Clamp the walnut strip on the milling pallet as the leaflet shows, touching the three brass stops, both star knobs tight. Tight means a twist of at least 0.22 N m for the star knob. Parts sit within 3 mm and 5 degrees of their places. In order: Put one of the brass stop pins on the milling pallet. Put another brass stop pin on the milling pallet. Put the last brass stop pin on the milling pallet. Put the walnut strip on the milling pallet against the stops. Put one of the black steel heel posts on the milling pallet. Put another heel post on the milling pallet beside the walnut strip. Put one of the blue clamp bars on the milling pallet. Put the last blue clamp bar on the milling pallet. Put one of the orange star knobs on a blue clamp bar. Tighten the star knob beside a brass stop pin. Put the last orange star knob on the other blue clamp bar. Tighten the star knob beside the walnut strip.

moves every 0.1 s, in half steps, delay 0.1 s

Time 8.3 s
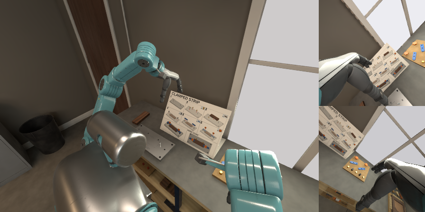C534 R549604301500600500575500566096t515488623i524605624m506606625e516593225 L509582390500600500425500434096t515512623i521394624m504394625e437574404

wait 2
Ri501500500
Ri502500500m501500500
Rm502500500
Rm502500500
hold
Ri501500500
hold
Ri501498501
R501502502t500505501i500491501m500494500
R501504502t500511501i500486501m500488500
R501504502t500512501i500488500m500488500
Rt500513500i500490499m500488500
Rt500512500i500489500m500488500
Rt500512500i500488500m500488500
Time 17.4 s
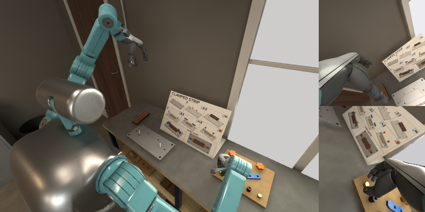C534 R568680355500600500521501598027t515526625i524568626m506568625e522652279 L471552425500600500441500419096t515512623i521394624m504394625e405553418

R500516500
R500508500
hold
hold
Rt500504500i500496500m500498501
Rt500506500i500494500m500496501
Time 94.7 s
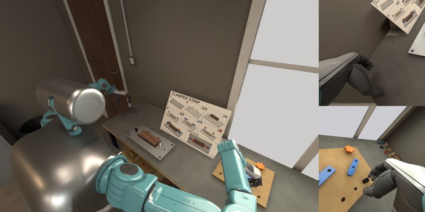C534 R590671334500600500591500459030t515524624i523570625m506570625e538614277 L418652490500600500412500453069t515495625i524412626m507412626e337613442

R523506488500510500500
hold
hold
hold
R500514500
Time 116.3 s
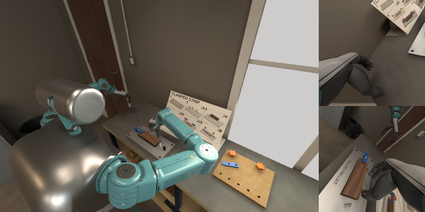C534 R487665414500600501448499585044t515517625i524577626m506577626e537623329 L418652490500600500412500453069t515495625i524412626m507412626e337613442

R592496446497524499500t500499500i500499500m500499500
R594496447497524499500t500505499i500498499m500497499
R594496447500522500500t500502500i500499500m500499500
R594498447500522500500t500503500i500498500m500498500
R595498449500522500500t500506499i500496500m500497499
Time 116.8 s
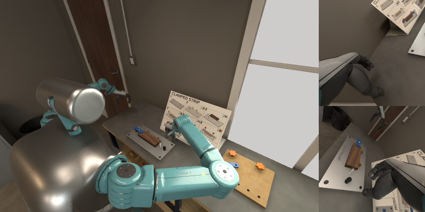C534 R511664399500600501467499594038t515520624i524573625m506573625e542619306 L418652490500600500412500453069t515495625i524412626m507412626e337613442

R596500451499522498500t500501500i500499500m500501500
R596502451497524499500t500499500i500501500
R597502452498524501500
R597502452500522500500
R598504454500522500500e494480454
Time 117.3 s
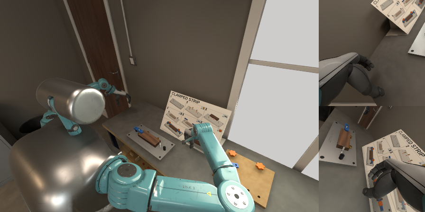C534 R537664386500600500488500599037t515521624i524573625m506574625e542616290 L418652490500600500412500453069t515495625i524412626m507412626e337613442

R598506454500524500500
R599506456500524500500
R599508456499522498500
R599512456499522498500
R598518459500522500500
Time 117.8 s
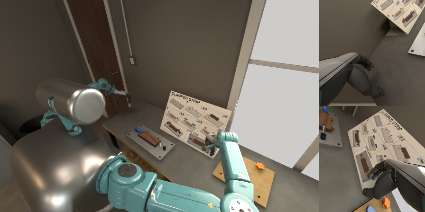C534 R563665375500600500508500600038t515520624i524573625m506574625e540613282 L418652490500600500412500453069t515495625i524412626m507412626e337613442

R592524464500522500500
R580528468499518498500
R558530477499514498500
R536528486
R517518494499504498500
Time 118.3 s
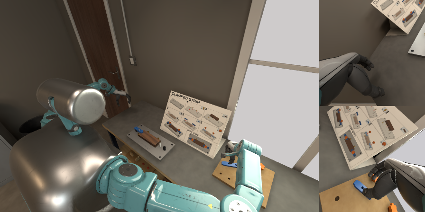C534 R583672366499600500524500597038t515520624i524573625m506574625e540616284 L418652490500600500412500453069t515495625i524412626m507412626e337613442

hold
R498502501
hold
hold
R500500500
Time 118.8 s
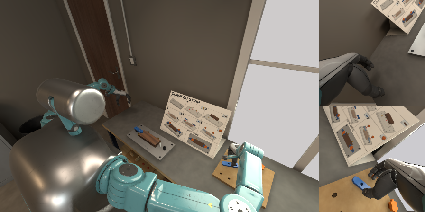C534 R584674366500600500525500597038t515520624i524573625m506574625e540616284 L418652490500600500412500453069t515495625i524412626m507412626e337613442

R500502500
R498514501
R498528501
R498532501
R501530502
R500524500
